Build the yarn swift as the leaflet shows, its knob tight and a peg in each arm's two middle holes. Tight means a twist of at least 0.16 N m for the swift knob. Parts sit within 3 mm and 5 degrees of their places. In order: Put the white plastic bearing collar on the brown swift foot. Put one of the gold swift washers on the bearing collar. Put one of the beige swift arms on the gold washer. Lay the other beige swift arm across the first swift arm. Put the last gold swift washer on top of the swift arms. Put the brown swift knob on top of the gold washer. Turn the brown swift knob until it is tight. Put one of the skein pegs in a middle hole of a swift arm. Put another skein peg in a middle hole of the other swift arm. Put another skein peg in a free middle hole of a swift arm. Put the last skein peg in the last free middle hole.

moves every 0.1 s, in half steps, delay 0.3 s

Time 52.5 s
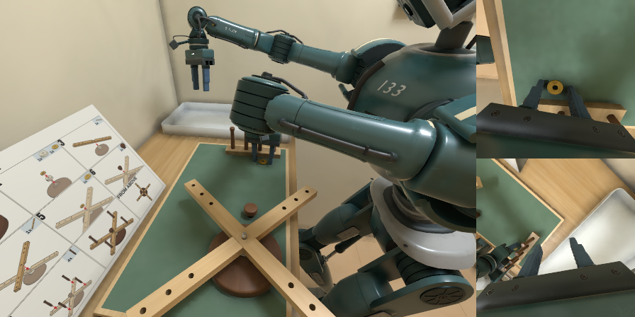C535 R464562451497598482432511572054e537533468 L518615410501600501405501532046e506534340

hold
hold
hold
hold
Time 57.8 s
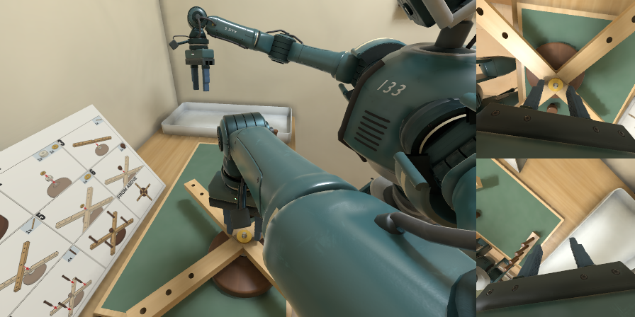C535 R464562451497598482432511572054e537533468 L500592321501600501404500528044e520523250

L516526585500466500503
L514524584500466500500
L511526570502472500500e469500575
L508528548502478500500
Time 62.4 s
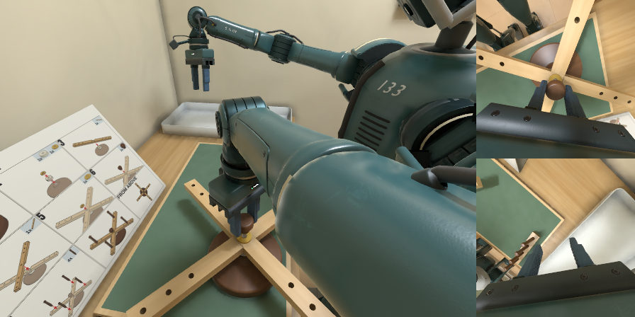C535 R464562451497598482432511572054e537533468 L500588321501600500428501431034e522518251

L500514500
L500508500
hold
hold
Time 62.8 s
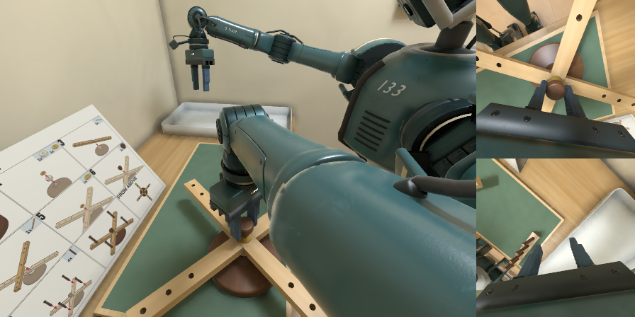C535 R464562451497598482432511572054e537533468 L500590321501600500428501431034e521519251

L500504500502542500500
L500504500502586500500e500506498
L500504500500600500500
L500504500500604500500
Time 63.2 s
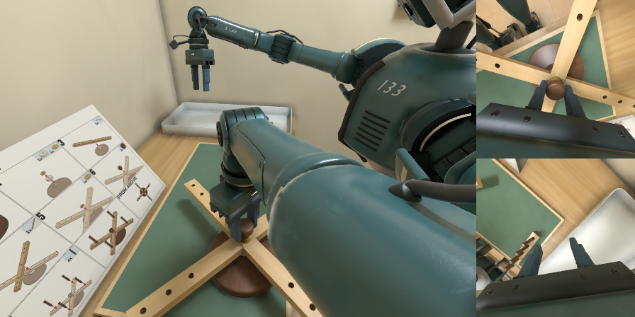C535 R464562451497598482432511572054e537533468 L500591321501600500425501434034e521519251

L500504500500604500500
L500504500500602500500e498506500
L500504500500602500500
L500504500500604500500
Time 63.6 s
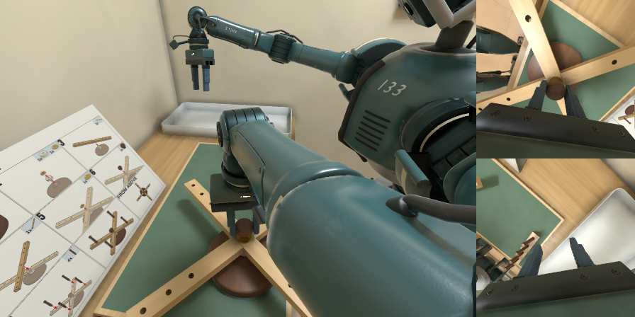C535 R464562451497598482432511572054e537533468 L500591321501600501400501493034e520521250

L500504500500604500500e500506496
L500504500500602500500
L500504502500602500500
L500504502502604500500e500506498
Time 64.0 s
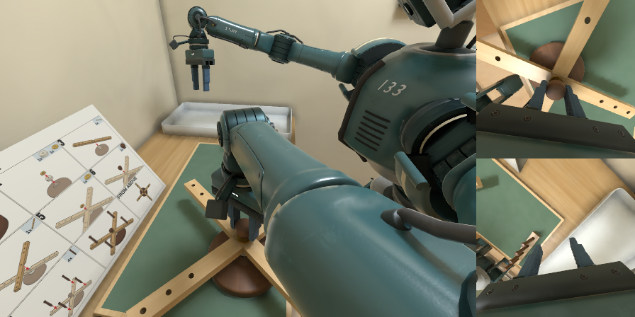C535 R464562451497598482432511572054e537533468 L500591321501600500423500564034e520522250

L500504502502604500500
L500504502500604500500
L500504502502604500500e500506498
L500504502502602500500
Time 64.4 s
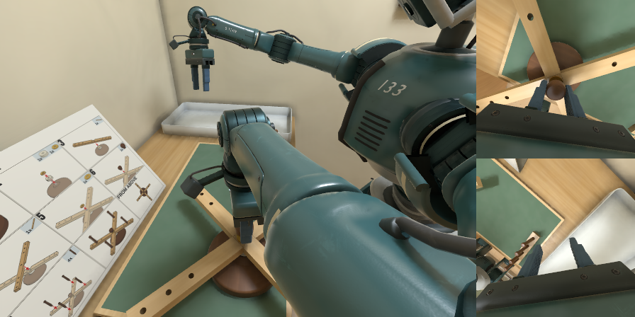C535 R464562451497598482432511572054e537533468 L500591321501600500498500600034e520523250

L500504502500602500500
L500504502502596500500
L500504502502560500500e500502502
L500504502500522500500
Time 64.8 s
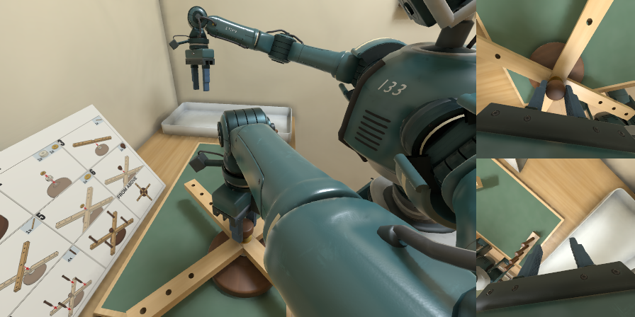C535 R464562451497598482432511572054e537533468 L500592321500600501561499579034e520525249

hold
hold
L500504502500500500510
L500504502500500500509
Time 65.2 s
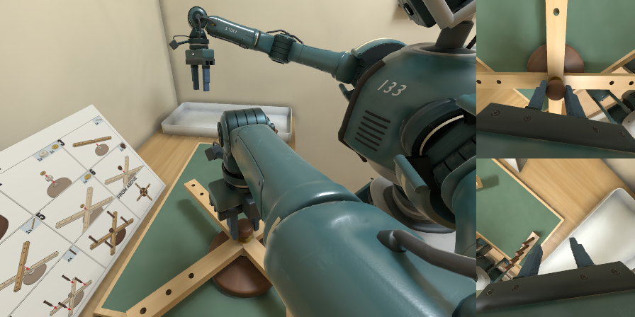C535 R464562451497598482432511572054e537533468 L500592321500600501590499544034e520525249

hold
hold
L500500500500492500500
L500500500500454500500
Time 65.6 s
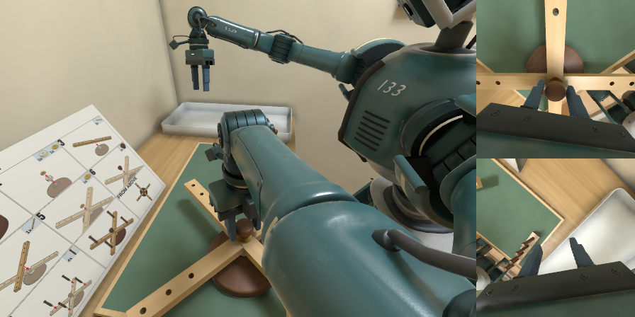C535 R464562451497598482432511572054e537533468 L500592321500600501590499544043e520525249

L500500500500412500500
L500500500500396500500e502490500
L500500500500392500500
L500500500500388500500
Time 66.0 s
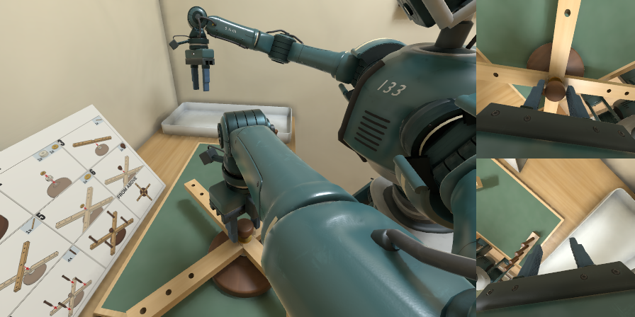C535 R464562451497598482432511572054e537533468 L500592321500600501577499564043e520525249

L500500500502390500500
L498500500502388500500e502492502
L500500500500388498500
L500500500500390498500
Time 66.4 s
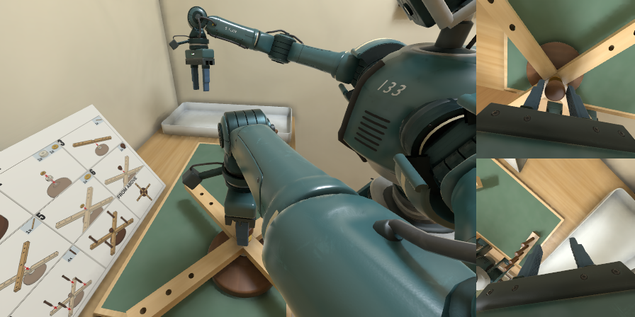C535 R464562451497598482432511572054e537533468 L500592321500600500516500599043e520524250

L500500500500390500500e502492500
L500500498500390500500
L500500500500390500500
L500500500500390500500e500490506
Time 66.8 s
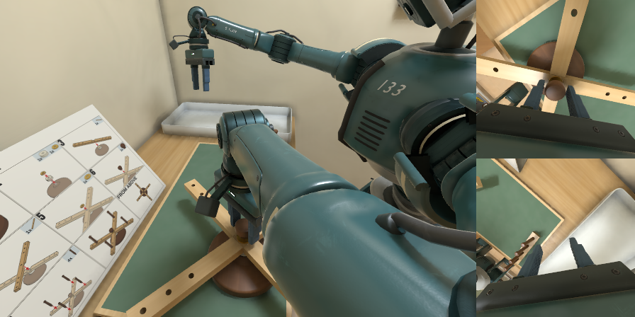C535 R464562451497598482432511572054e537533468 L500592321501600501429500571043e520523250

L500500500500390500500
L500500500500392500500
L500500500500390500500e500490506
L500500500500388500500
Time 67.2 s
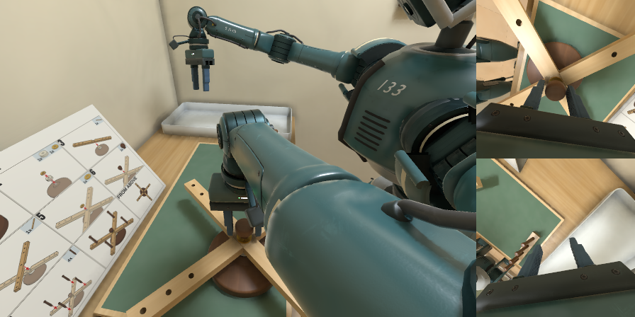C535 R464562451497598482432511572054e537533468 L500592321501600501400501495043e520521250

L500500500500390498500
L500500500500390498500e500490506
L500500500500390500500
L500500500500388500500
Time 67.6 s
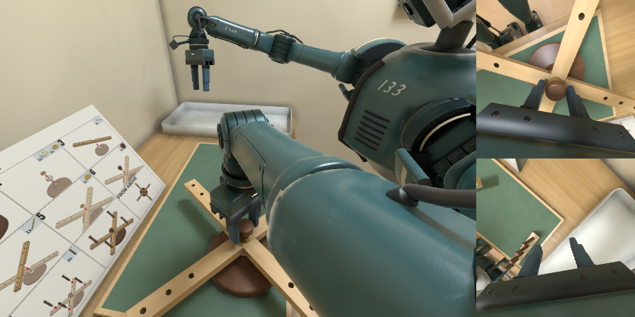C535 R464562451497598482432511572054e537533468 L500592321501600501436501423043e521519251

L500500500500390500500e502488504
L500500500500390500500
L500500500500390500500
L500500500500388498500e502486506
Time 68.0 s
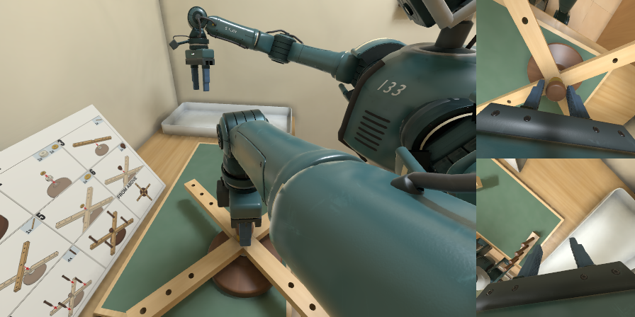C535 R464562451497598482432511572054e537533468 L500592321501600501514501401043e521518251

L500500500500388498500
L500498500498390500500
L500500500500398500500
L500500500500436500500
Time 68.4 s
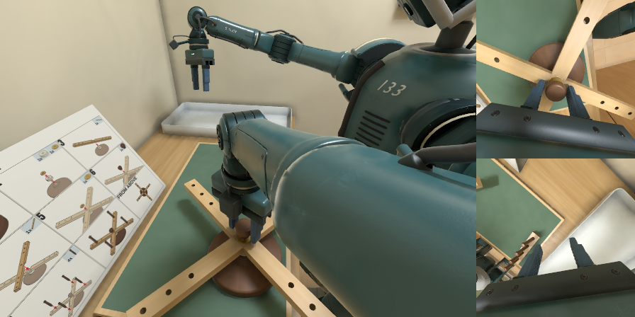C535 R464562451497598482432511572054e537533468 L500592321501600502576500435043e521515252

L500500500500478500500
hold
L500500500500500500485
hold
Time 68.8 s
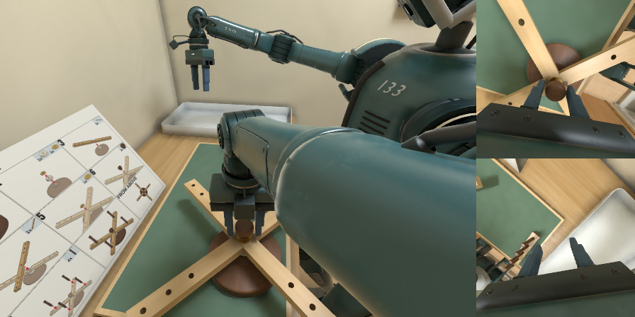C535 R464562451497598482432511572054e537533468 L500592321500600501600500500043e522513253

hold
hold
L500500500500508500500
L500500500500546500500e500500500
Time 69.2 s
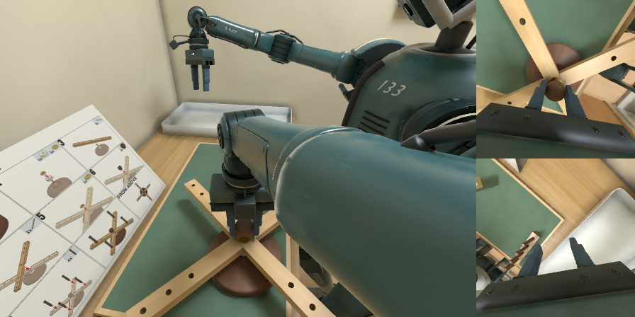C535 R464562451497598482432511572054e537533468 L500592321500600501600500500035e522513253

L500500500500588500490
L500500500500606500500
L500500500500608500500e498510496
L498500500500610500500
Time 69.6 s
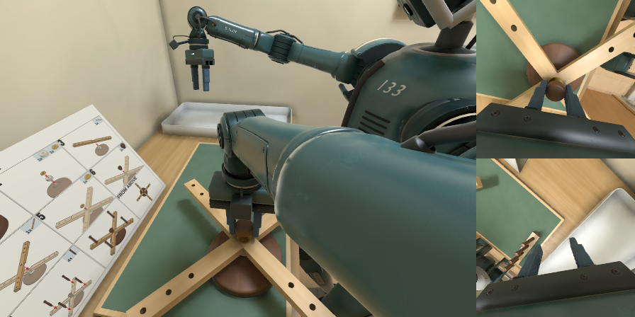C535 R464562451497598482432511572054e537533468 L500592321500600501597500476034e522513253

L498500500500610500500
L498500500500610500500e498508498
L498500500500612500500
L498500500500610502500
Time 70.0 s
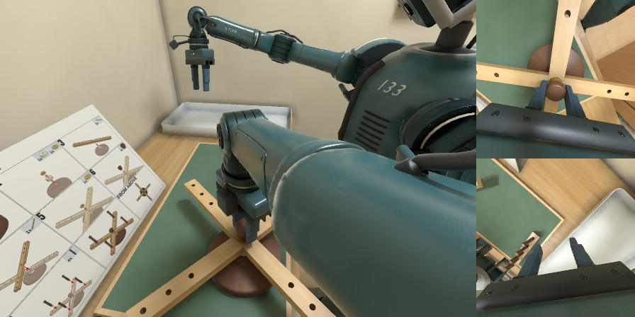C535 R464562451497598482432511572054e537533468 L500592321501600501549500413034e521516252

L498500500502610502500e500506498
L498500502500610500500
L498500502500610500500
L498500502502610500500
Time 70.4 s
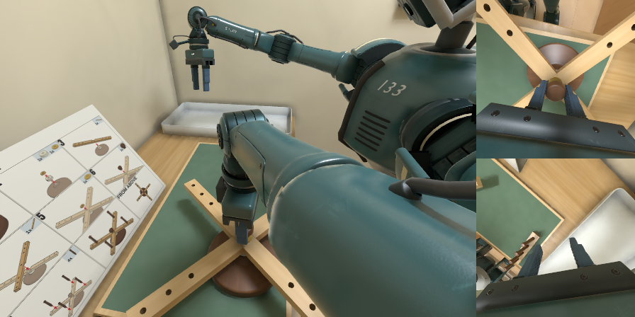C535 R464562451497598482432511572054e537533468 L500592321501600501467501405034e521519251

L498500502502610502500e500506500
L500500502502612502500
L500500502502610500500
L500500502500612500500e498506498
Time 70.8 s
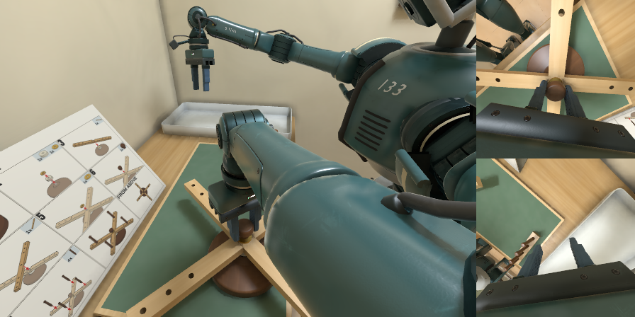C535 R464562451497598482432511572054e537533468 L500592321501600500408501460034e520520251

L500500502500610500500
L500500502502612500500
L500500502502610500500e500506500
L500500502500610500500
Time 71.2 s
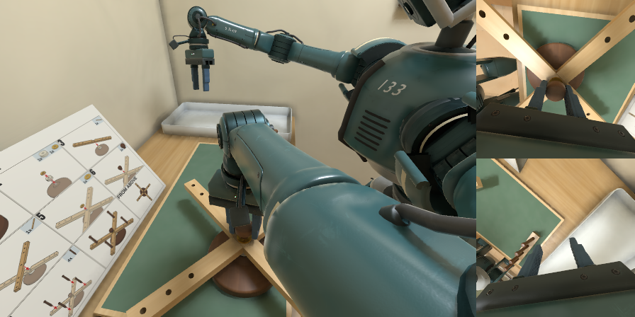C535 R464562451497598482432511572054e537533468 L500592321501600500409501541034e520522250

L500500502500612500500
L500500502502610500500e500506498
L500500502502610500500
L502500502502612500500
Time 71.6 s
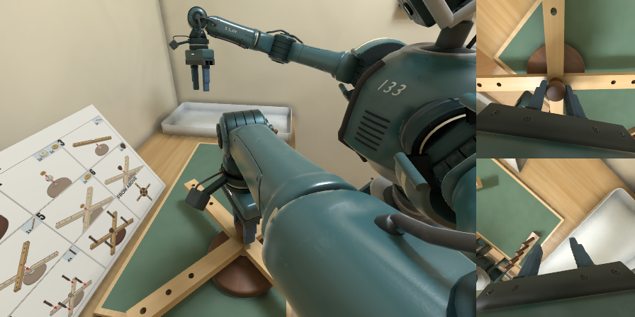C535 R464562451497598482432511572054e537533468 L500592321501600500469500595034e520523250

L502500502502612500500e502506496
L500502500502610500500
L500502500502602500500
L500500500500564500500
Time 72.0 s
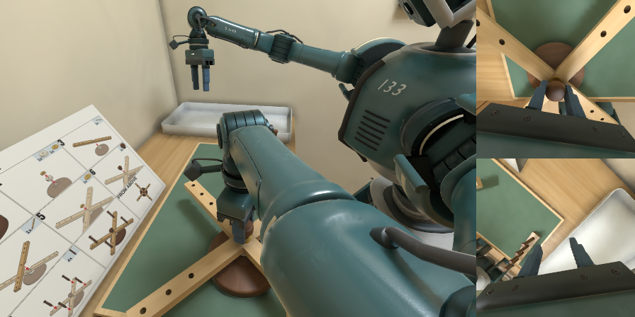C535 R464562451497598482432511572054e537533468 L500592321501600500540499592034e520525249

L500500500500522500500
hold
hold
L500500500500500500510
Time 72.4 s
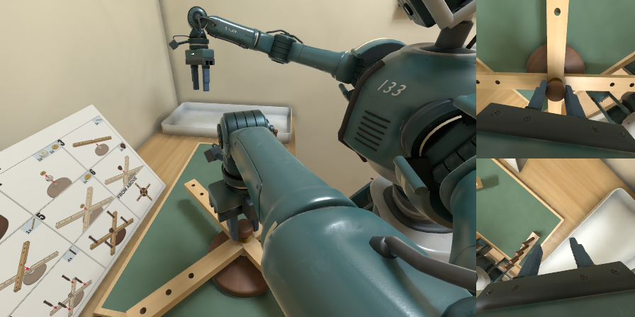C535 R464562451497598482432511572054e537533468 L500592321500600501590499544034e520526249

L500500500500500500509
hold
hold
L500500500500492500500e502490500
L500500500500454500500
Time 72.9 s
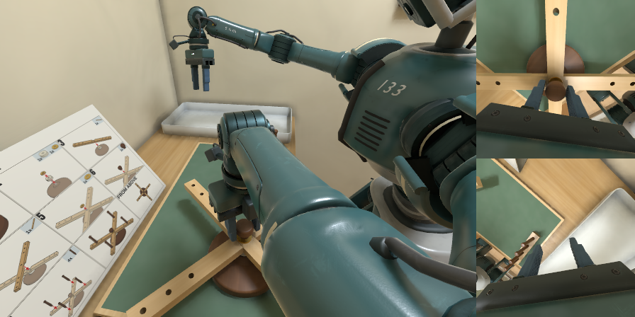C535 R464562451497598482432511572054e537533468 L500592321500600501590499544043e520526249

L500500500500414500500
L500500500500394500500
L500500500500388498500e500492502
L500500500500388498500
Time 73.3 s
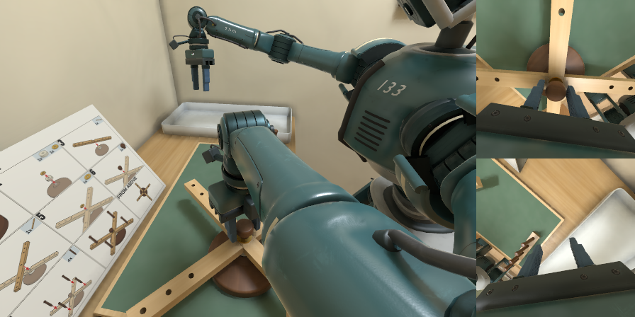C535 R464562451497598482432511572054e537533468 L500592321500600501583499556043e520525249

L500500500500390500500
L500500500500392500500e502492500
L500500500500388500500
L500500500500388500500
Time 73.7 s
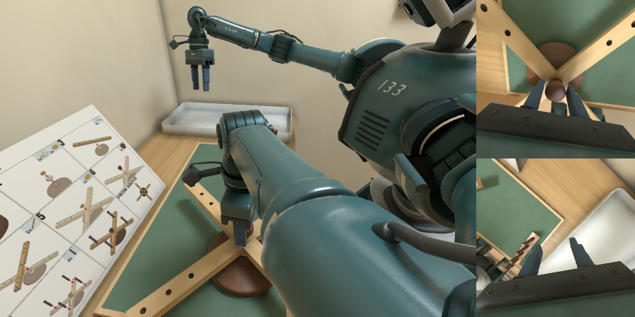C535 R464562451497598482432511572054e537533468 L500592321501600501525499597043e520524250

L500500500500390500500e502492502
L500500500500390500500
L500500500500388500500
L500500500500390500500e502490500
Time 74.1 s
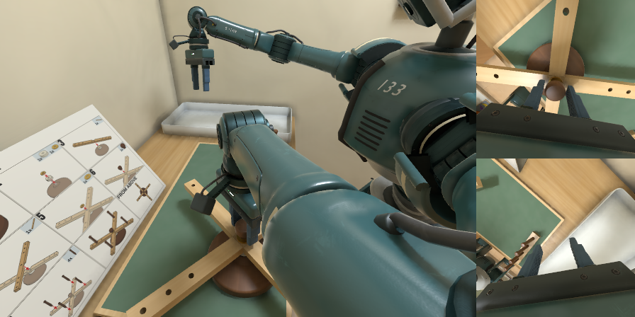C535 R464562451497598482432511572054e537533468 L500592321501600501437500578043e520523250

L500500500500392500500
L500500500500390500500
L500500500500390500500e502490502
L500500500500390500500
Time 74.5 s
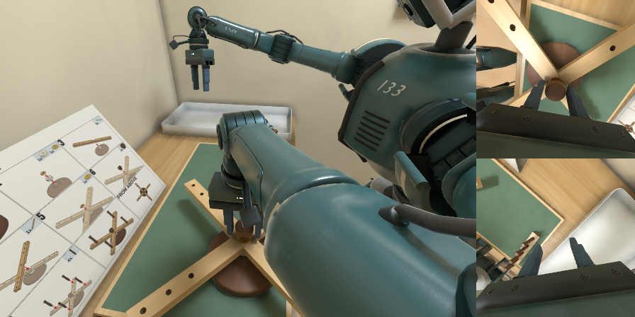C535 R464562451497598482432511572054e537533468 L500592321501600501400501506043e520521250

L502500500500390500500
L500500500500390500500e502490502
L500500500500390500500
L500500500500390498500
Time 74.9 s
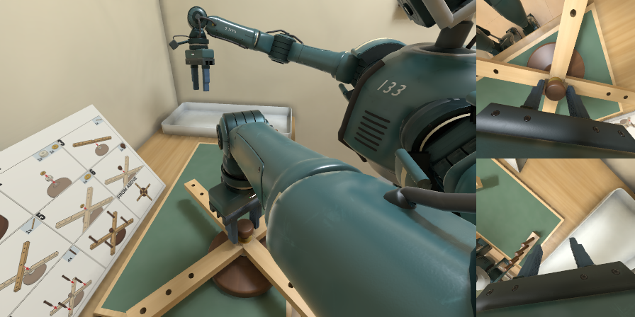C535 R464562451497598482432511572054e537533468 L500592321501600501421501438043e520519251

L500500500500390500500e502488504
L498500500500390500500
L500500500500390500500
L500500500500390500500e502488502
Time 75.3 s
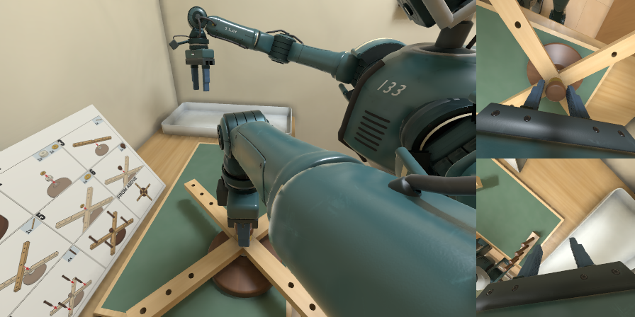C535 R464562451497598482432511572054e537533468 L500592321501600501503501400043e521518251

L500500500500398498500
L500500500500438498500
L500500500500476500500
hold
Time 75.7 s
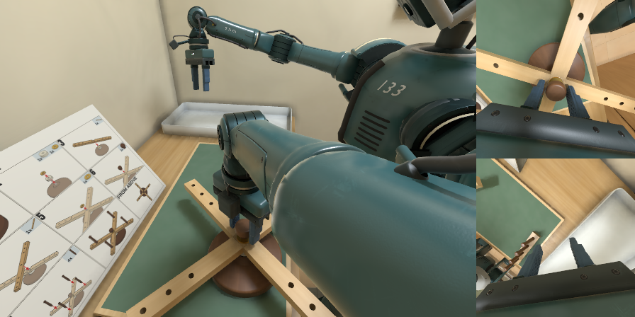C535 R464562451497598482432511572054e537533468 L500592321500600501577501436043e521516252

L500500500500500500485
hold
hold
hold
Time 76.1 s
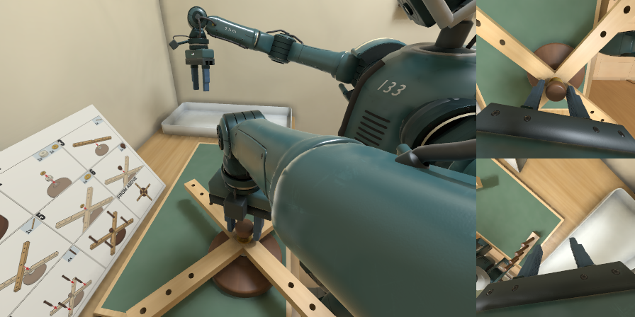C535 R464562451497598482432511572054e537533468 L500592321501600501592500460043e521515252

L500500500500508500500
L500500500500548500500
L500500500500588500490e498504500
L500500500500606500500
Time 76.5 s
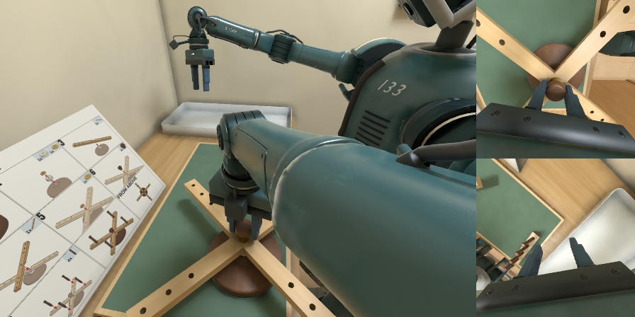C535 R464562451497598482432511572054e537533468 L500592321501600501592500460034e521515252

L500500500500610502500
L500500500500610502500e500508498
L498500500500612500500
L498500500500610500500
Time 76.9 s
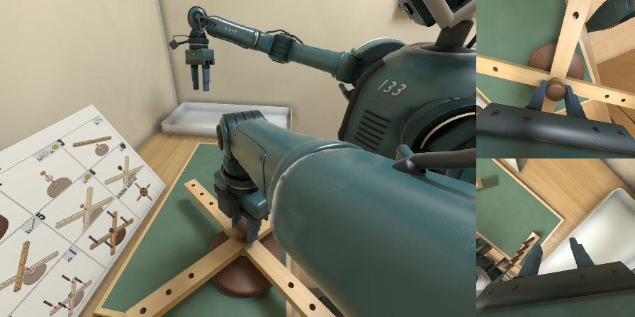C535 R464562451497598482432511572054e537533468 L500592321501600501557500418034e521516252

L498500500502608500500e498508500
L500500502502610500500
L500500502502612502500
L500500502502610502500e500508498
